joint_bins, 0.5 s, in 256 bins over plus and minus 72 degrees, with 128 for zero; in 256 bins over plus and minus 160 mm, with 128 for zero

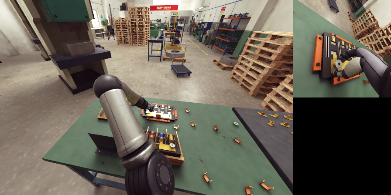R joints 132 34 -63 102 -21 -15 89, 146 -619 890, -1 0 -100, -65 -76 0, 35, tips 12 15 105, 20 63 105, 5 63 105, -8 34 55. Torso joints 771. Base. Head -80 38. Camera 65 -87 1457, 14 -78 -62, -98 -17 0

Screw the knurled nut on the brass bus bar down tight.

156 145 102 131 59 194 86 112 128 128 128 128 128 128 128 128 128 128 128 128 128 128 128 128 128 128
